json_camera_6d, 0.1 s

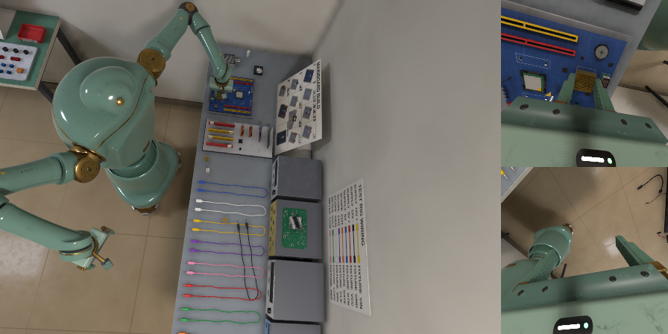R -511 280 995, -14 31 94, -40 85 -34, 110. L -155 -369 1504, -14 31 94, -99 -11 -11, 33. Base. Camera 1371, 14 -31 -94
{"right": {"position": [-0.511, 0.280, 0.995], "rotation": [0.907, 0.422, 0.000, -0.397, 0.853, -0.340], "gripper": 0.110}, "left": {"position": [-0.155, -0.369, 1.504], "rotation": [-0.068, 0.944, -0.324, -0.988, -0.109, -0.109], "gripper": 0.033}, "base": [0.000, 0.000, 0.000]}

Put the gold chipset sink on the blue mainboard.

{"right": {"position": [-0.511, 0.280, 0.995], "rotation": [0.907, 0.422, 0.000, -0.397, 0.853, -0.340], "gripper": 0.110}, "left": {"position": [-0.155, -0.368, 1.506], "rotation": [-0.068, 0.944, -0.324, -0.988, -0.109, -0.109], "gripper": 0.028}, "base": [0.000, 0.000, 0.000]}
